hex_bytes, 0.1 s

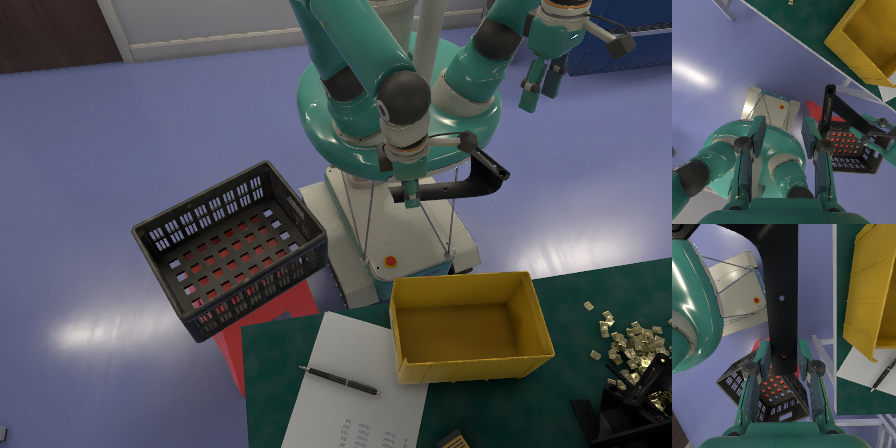R 132 675 514, 17 98 8, 8 7 -99, 32. L 331 535 602, 8 99 -13, -78 -2 -63, 46. Camera 1609, 0 84 55, 100 0 0

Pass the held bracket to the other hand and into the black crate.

6E37B78617F57F67F0FFF7EE7D47EB800800800864
